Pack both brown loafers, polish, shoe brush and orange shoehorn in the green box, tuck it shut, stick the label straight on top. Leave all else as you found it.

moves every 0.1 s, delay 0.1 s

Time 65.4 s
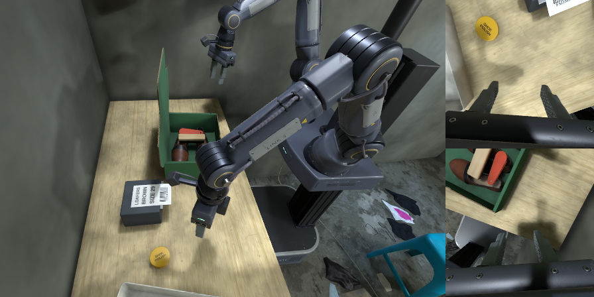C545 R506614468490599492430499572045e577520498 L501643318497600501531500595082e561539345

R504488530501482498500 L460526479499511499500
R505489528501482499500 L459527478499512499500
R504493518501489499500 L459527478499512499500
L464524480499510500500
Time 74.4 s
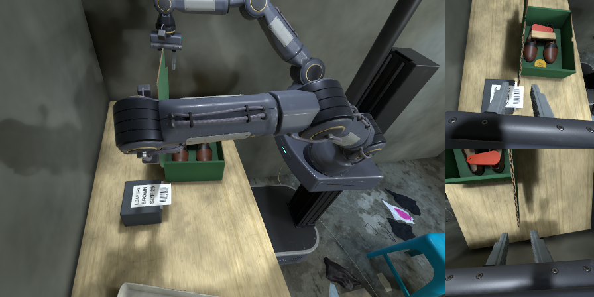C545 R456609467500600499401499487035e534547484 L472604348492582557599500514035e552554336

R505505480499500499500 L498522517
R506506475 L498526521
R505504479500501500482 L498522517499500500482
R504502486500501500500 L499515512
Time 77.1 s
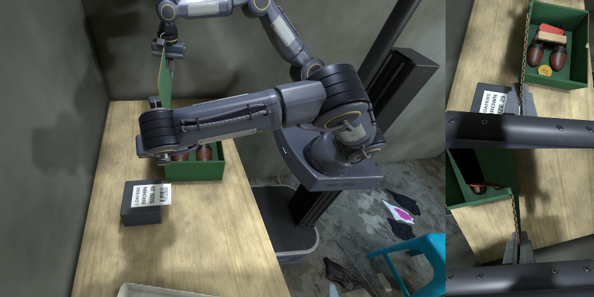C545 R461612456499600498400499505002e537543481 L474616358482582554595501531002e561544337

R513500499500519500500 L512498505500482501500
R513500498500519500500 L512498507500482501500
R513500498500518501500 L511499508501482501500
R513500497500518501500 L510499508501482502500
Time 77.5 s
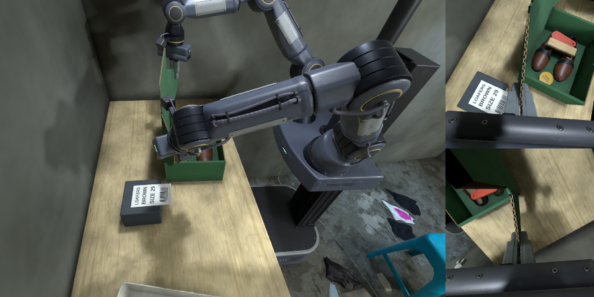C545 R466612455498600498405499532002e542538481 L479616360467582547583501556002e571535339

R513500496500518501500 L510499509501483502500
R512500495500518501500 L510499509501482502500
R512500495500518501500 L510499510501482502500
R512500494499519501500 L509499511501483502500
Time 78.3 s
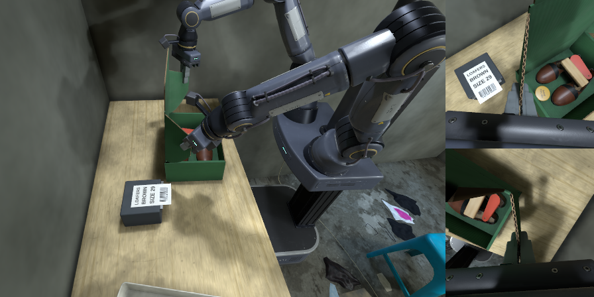C545 R476613449492600498436496577002e550530479 L486617368443579523542503591002e583523351

R510501492498518502500 L506501513501483503500
R510502492498518502500 L505501513501483503500
R509502491498517502500 L505502513502483503500
R509502491498517502500 L504502513502483504500
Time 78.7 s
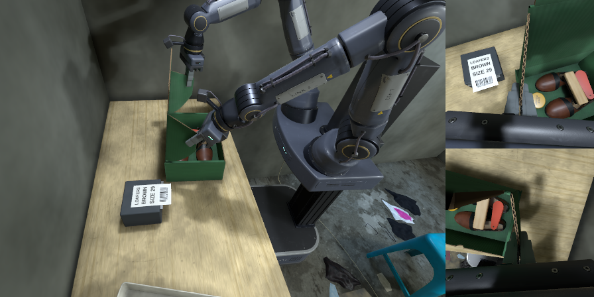C545 R480614446488599498459497591002e554527476 L489618373435576508515503599002e584519367

R508502490497518502500 L504502513502484504500
R508502490497518502500 L503502513502483504500
R507502490497517503500 L502503513502483504500
R509505493497513506500 L505505510501488507500
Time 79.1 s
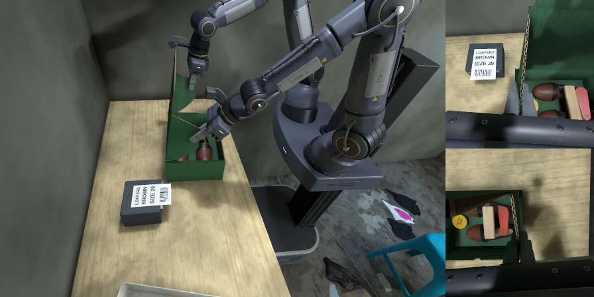C545 R482615441483598498485500599002e558525473 L490619378431572492488500599002e585521392

R512510498497505511500 L510510505499496512500
R515513502498500515500 L512513501497501515500
R516515503499498516500 L513515500497502516500
R515516504499498516500 L512516500497502516500e466515497
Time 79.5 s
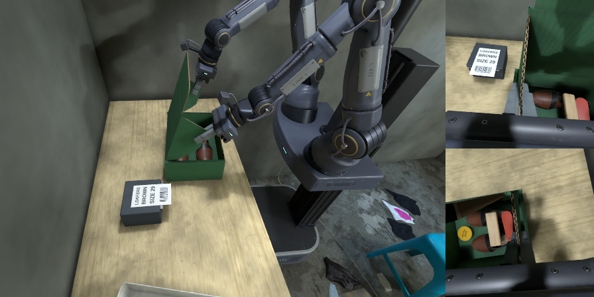C545 R487620441464593495492502600002e566521474 L494624379419557487482498598002e579523391

R513517504499498517500 L511517501496502517500e459524509
R512516502499498515500 L509516500497501515500e460530517
R509514501499499511518 L506513500498501512500e467529519
R506508500499500507500 L504508500498501507500e477521513
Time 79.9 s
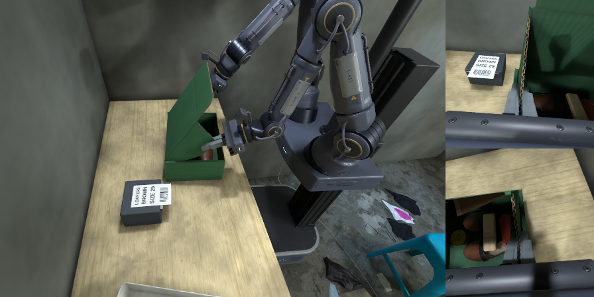C545 R492628442443582492488501599002e575520458 L498630379408536487485499599002e563534397

R503503500500500502500 L502503500499501503500e490510505
hold
L500500501
hold
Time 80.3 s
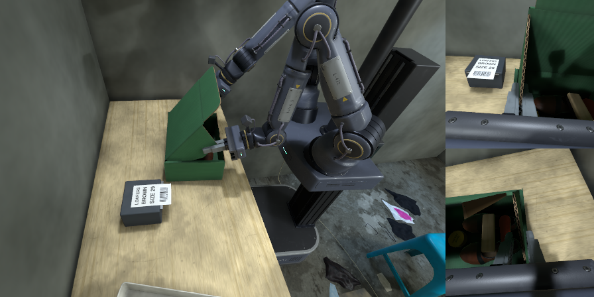C545 R493629442440579492488501599020e576520453 L499632379406531487486499599002e561537399

R501499500
hold
hold
hold
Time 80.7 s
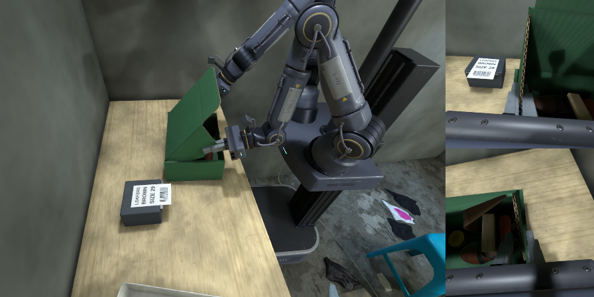C545 R493629442440580492488501599020e576520454 L499632379406531487486499599002e561537399

hold
R513481503500499500500
R522464507501497500500
R518461513504491498500
R505467518506486496500
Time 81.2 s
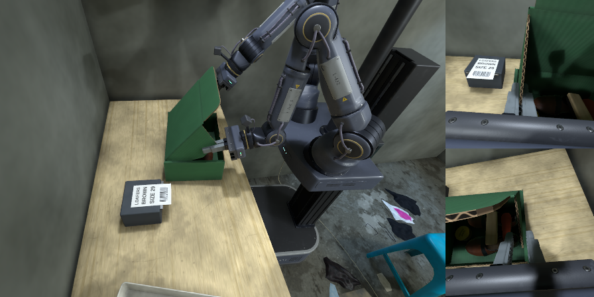C545 R500618445442581490481499598020e585515474 L499632380406531487486499599002e561537399

R497468520507484496500
R496468518507484496500
R494471511507484496500
R490474506507483496500
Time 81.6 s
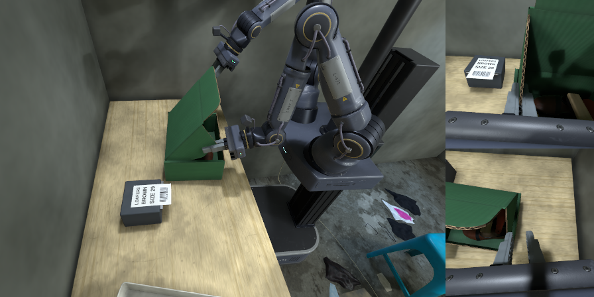C545 R498605452450585485459492591020e588517494 L499632380406531487486499599002e561537399

R485477500507482496500
R483480496507483497500
R480483491507484497500
R479485488507484496500
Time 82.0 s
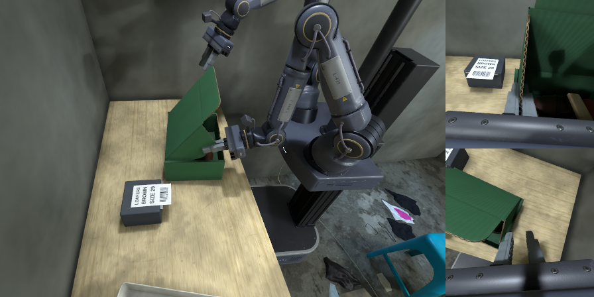C545 R490596451459590483437486576020e582518491 L499632380406531487486499599002e561537399

R481488485507484496500
R485490481507483497540
R490492479507483497540e479504478
R494494477507483496540e480505478
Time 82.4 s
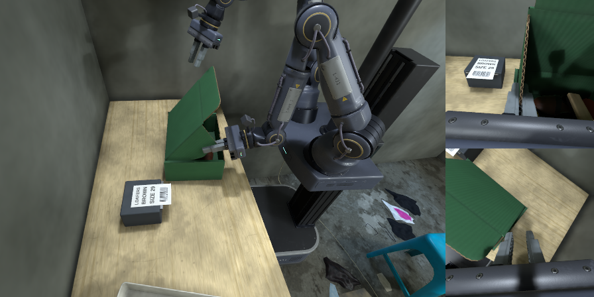C545 R482591444470594483419484557030e571519483 L499632380406531487486499599002e561537399

R498495475507484496534
R500497475507485497500
R503498473507484497500
R505499471507483496500
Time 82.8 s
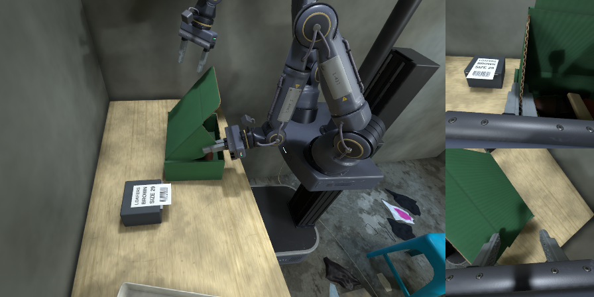C545 R482590433479597487407485533064e564522474 L499632380406531487486499599002e561537399

R506499472506484496500
R508499473506484496500
R510499475507484496500
R512498474507484496500
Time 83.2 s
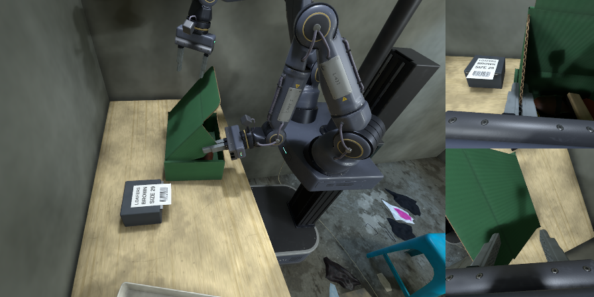C545 R484590421489599493401489508064e558526466 L499632380406531487486500599002e561537399

R514498475507484496500
R516499479506485497500
R518504489504490498500
R520510498
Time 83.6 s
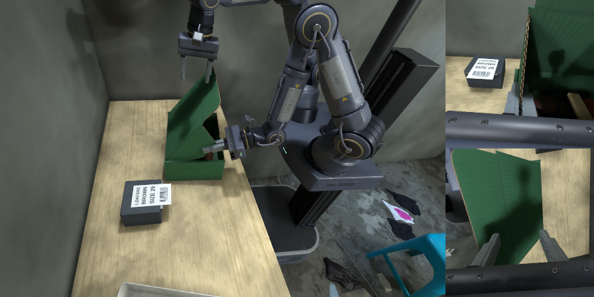C545 R490590412495600500401495487064e556528460 L499632380406531487487500599002e561537399

R520516503
R519520503
R515526503
R509530502
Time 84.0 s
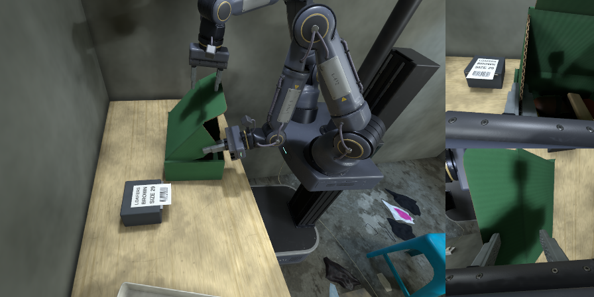C545 R497598413495600500401495487064e560525463 L499632380406530487487499599002e560537399

R503531501
R496528500
R491524499
R488521499500500500500
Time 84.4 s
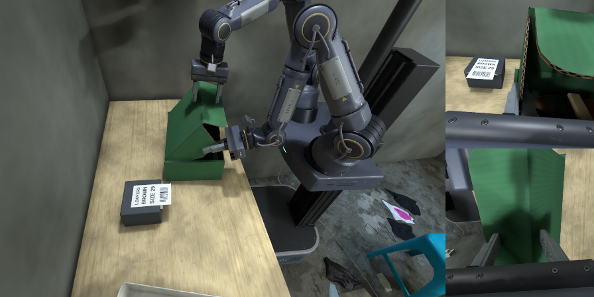C545 R497610413495600500401495487064e557527461 L499632379406531487486499599002e560537399

R487518499500500496500
R487515499501501491500
R487513499502501487500
R488512498503500486500 L502500500501500500514
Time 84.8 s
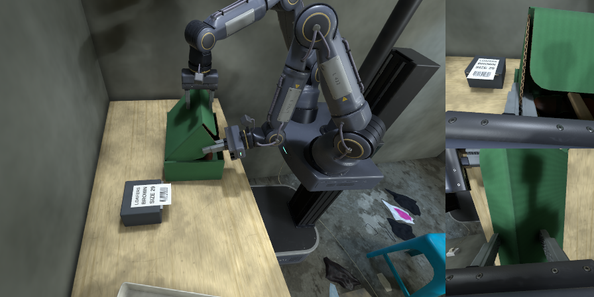C545 R491615412508600501401508487065e547535457 L499632379406531486486500599002e561537399

R493510499502500491500
L502499501
hold
hold
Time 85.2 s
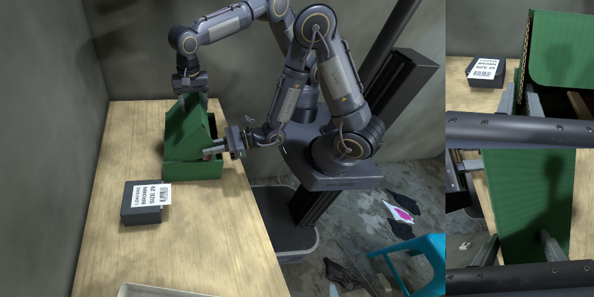C545 R490617412516599503402516487065e543540454 L499632379406531487486499599016e561537399

hold
hold
hold
L519509504501500496500
L535517506502500492500
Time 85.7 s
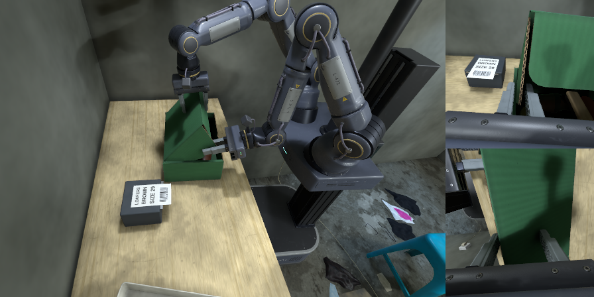C545 R490617412516599503402516487065e543540454 L500632379406532487486499599016e561537399

L529514500502500488500
L513506489502500486500
L508502470502500490500
R501503501500500501500 L510501455
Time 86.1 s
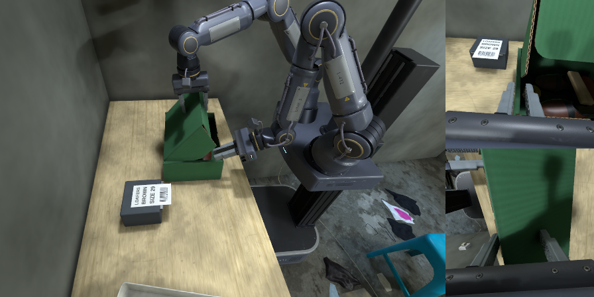C545 R490617412516599502402516487065e543540454 L510637377413548488486499599016e564531390

R502509502499499505500 L511500449
R503516504497499510500 L509500451501500500500
R507519505497499514500e519482507 L501502468507498501500
R509519505497500515500 L493503487514496502500
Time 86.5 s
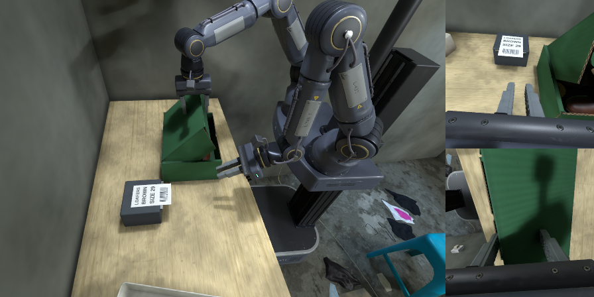C545 R490621413504600500401504485065e548534457 L513638356414550489485496599016e562531370

R510518504497500516500 L490504496518495502500e500503479
R511519503497500517500 L488505497519495501500e499504480
R510519502497500516500 L489505497518495501500
R510520502497500516500 L489504496518495502500
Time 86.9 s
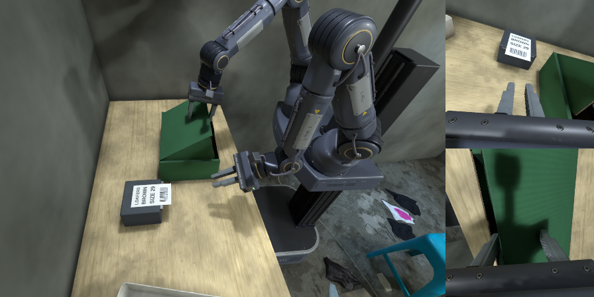C545 R494630414479598497403479485065e558528457 L508640353414551496478471593016e561533361

R508521502497500517500 L489504496518495502500
R508519502497500515500 L489504496518495502500
R513510502499500506500 L489505496518495502500
R517501503501500496500 L490505497518495501500
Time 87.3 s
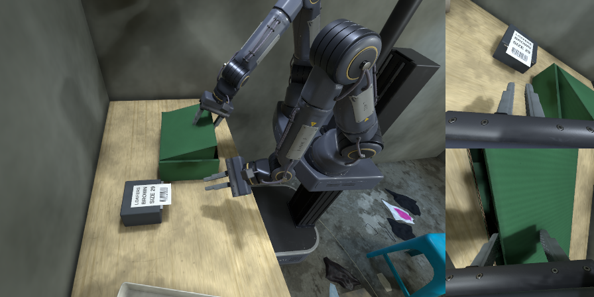C545 R498638414457590493411457487065e566526448 L502643351413549503472446579016e560536352

R515500504502500489500 L489504497518495501500
R513502504503500485500 L489503497518495502524
R509505503503500483500 L488504496518495502500
R506508502503500482500 L489504496518495502500e496512486
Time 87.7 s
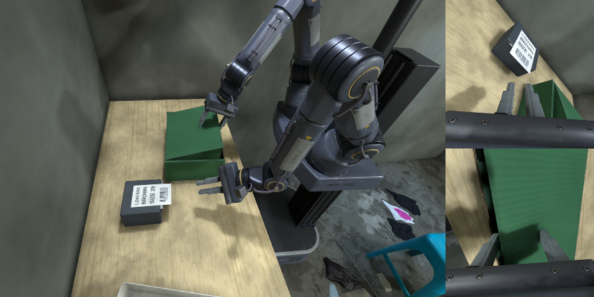C545 R504638415472596496405472486066e560527455 L497645350412546509468426559016e560541344

R504510501503500482500 L490504496518496502500e496512487
R504510501502500482500 L489504496517496502500e497512486
R503511501502500483500 L489504495517495502500
R502510501502500484500 L489504496518495502500
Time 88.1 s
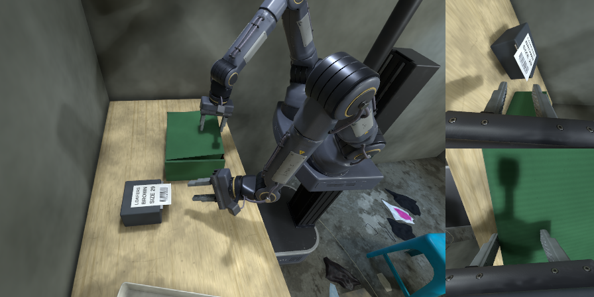C545 R505642415495600499401495485065e550533457 L492647348410541515466413535040e558546338

R501508501502500489500 L490503496517495501500
L494501498510497501500
R501501501500500498500
L501498501500500500500
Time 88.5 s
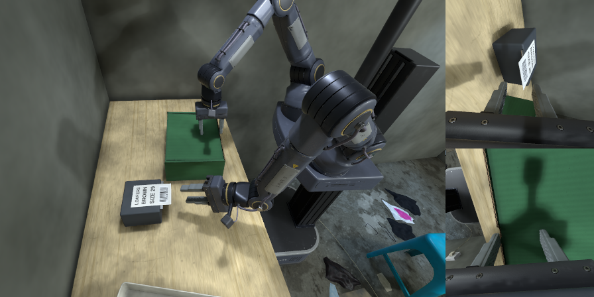C545 R505644415508600501401508485064e546537456 L488648346409537517465408516040e558550334

L501499501500500500500
hold
hold
R491485506500508500460 L486501499506498501500
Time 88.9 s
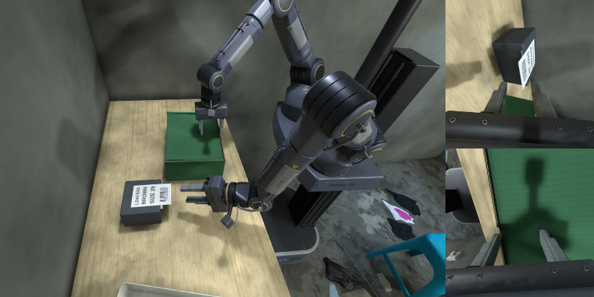C545 R505644415508600501401508485064e546537456 L488648346409537517465407515040e558550334

R480472511500516501460 L471502498511497501500
R470472516501519501460 L471502499513496501500
R466479519501519501500 L480500500512496501482
R462482521501519501460 L487500501508498501500
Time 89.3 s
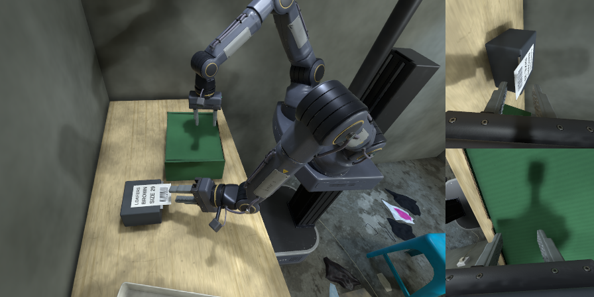C545 R496635420508600500401508507041e546536460 L478649346408534519466406499040e555555332

R464483521500518501466 L492499502
R479490513500510501500 L497499502
hold
hold
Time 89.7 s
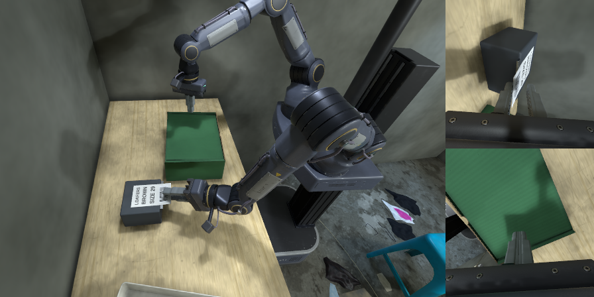C545 R483630427506600499404506527000e543538461 L474649346407532519466406494022e554556331

R501499500500500500500 L501499500500500500478
hold
R501500501
hold
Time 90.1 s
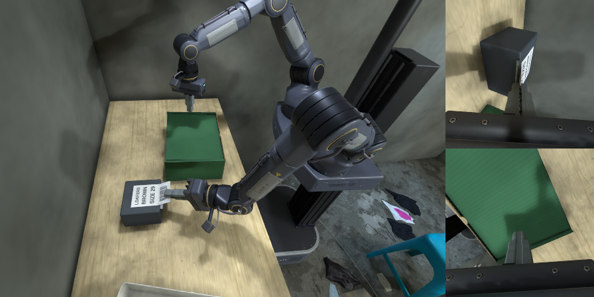C545 R483629427506600499404506527000e543538461 L475649346407532519466406494000e554556331

hold
hold
R484492509500508500500 L501487501
R471486516501516501500 L501473501
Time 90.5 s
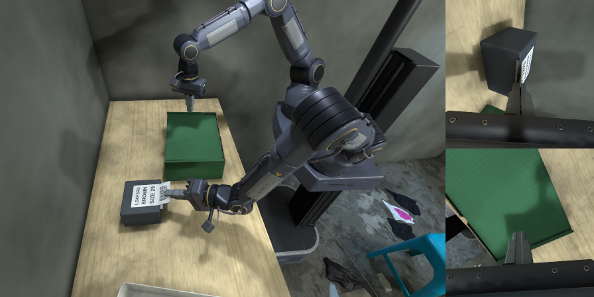C545 R483629428507600499404507528000e542539461 L475649346407532519466406494000e555555332

R478489513501519501500 L503461502e520470509
R493495505500519501500 L505454505e525465512
R500499502501519501500 L509461521
R501499500501519502500 L512474539
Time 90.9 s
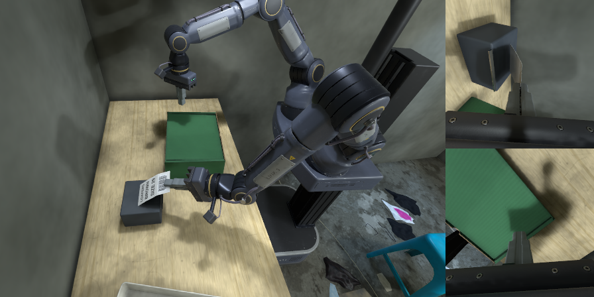C545 R475626432505600499416505554000e541540461 L476632348407532519466406494000e565541336

R500500500501519502500 L512481548
R501500501500518501500 L511482549
R501500501500519501500 L512485551
R501499500500519501500 L513488551500501500500e498488527
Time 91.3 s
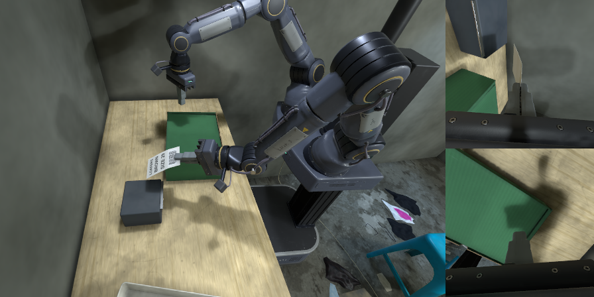C545 R475626432503600499435503576000e542539459 L481624368407532519466406494000e568534346

R501499501501519501500 L514493551e494492529
R501499501501519501500 L513497551e491496530
R501499500501519501500 L513501552
R501499500501519501500 L513502551
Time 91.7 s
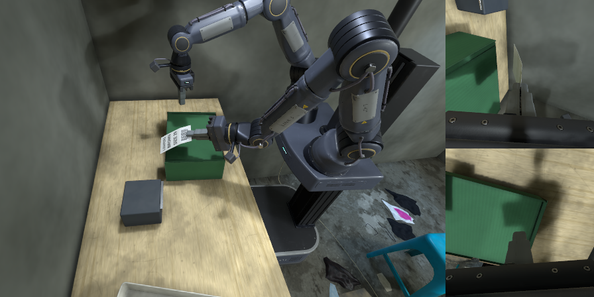C545 R475626432501600499459501591000e544538456 L487622390408532520466406495000e565531359

R501500501500519501500 L514507551500501501500
R500500501500517501500 L512509546
R500499501500510500500 L508507529
R501499500 L504502511500500500500
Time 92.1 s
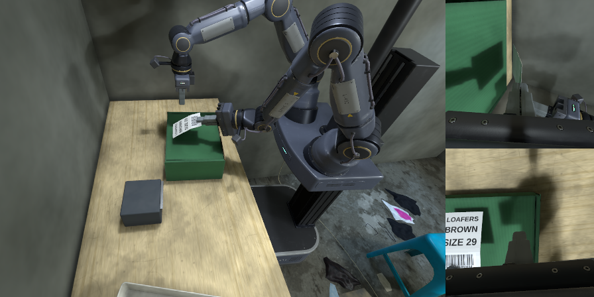C545 R475626432500600500485500599000e544538455 L493625410407532521467406495000e559534372

L501499500
hold
hold
hold
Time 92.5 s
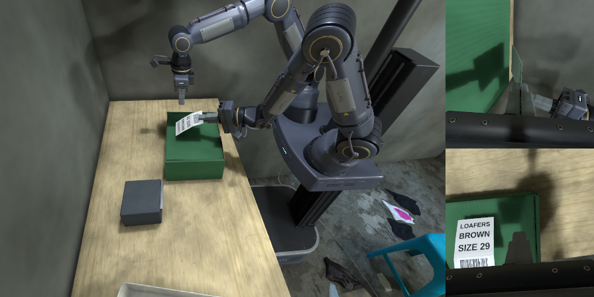C545 R475626432500600500485500599000e544538455 L493625411407532521467406495000e559534372

hold
L500499499
hold
hold
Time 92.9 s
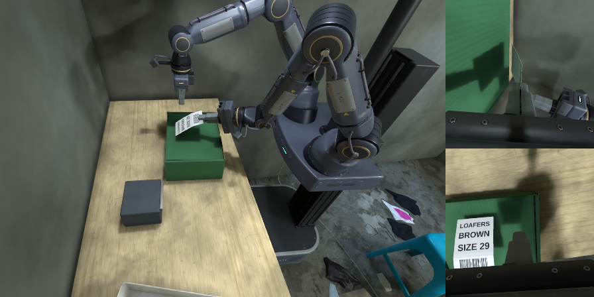C545 R475626432500600500485500599000e544538455 L493625410407532521467406495000e559534372

hold
R505503483501501501500 L507509501500501500500
R509507467 L512519501
R511512461 L513521500
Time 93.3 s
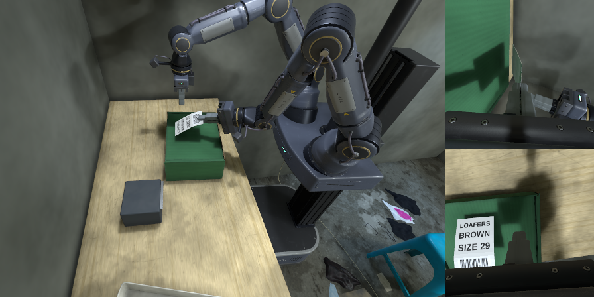C545 R476627427500600500486500599000e545539450 L495628411408532521466406495000e556536373

R510516466e500511477 L512517501e486513510
R510520471e499512478 L510516502
R509522477e498512483 L508514502
R506522486e496512489 L505512501
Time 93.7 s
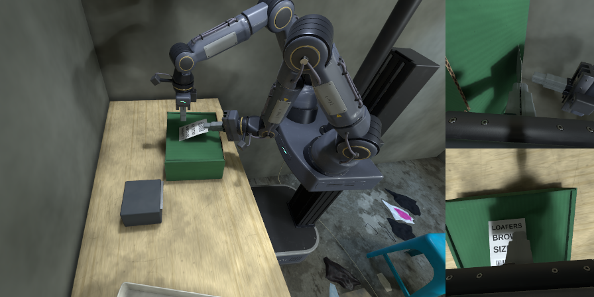C545 R479635413500600501486499599000e545544442 L499636411408532521466406495000e550542377

R504520493e495510492 L503509501
R502516498 L502504501
R501512499
R501508500
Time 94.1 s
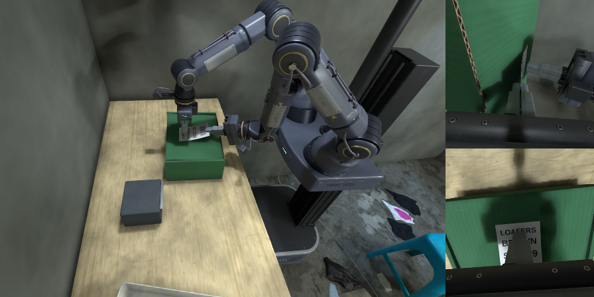C545 R480643410500600501486499599000e543547439 L500639411408532521467406495000e548545378

R501505500
hold
L502500501500500499513
hold
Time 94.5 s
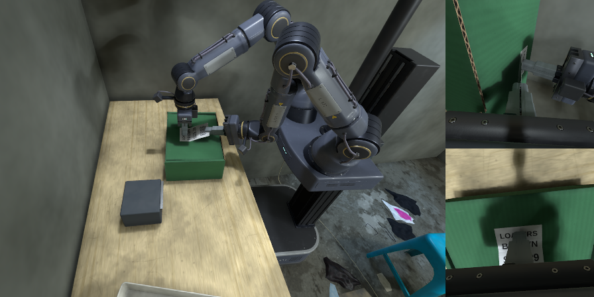C545 R480644410499600501486499599000e543548439 L500639411408532521466406495000e548545378

hold
hold
hold
hold
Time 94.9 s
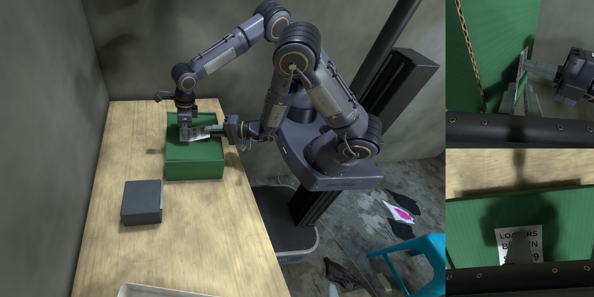C545 R480644410499600501486499599000e543548439 L500639411408533521466406495013e548545378

hold
L500499500
hold
hold
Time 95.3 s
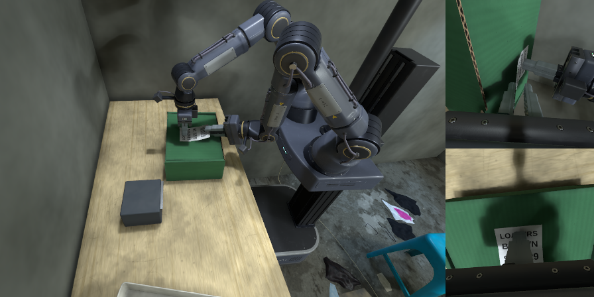C545 R480644410499600501486499599000e543548439 L500639411408533521466406495013e548545378

hold
R501503501500499499500 L512495498
R502504501499499499500 L523491495
L529488495
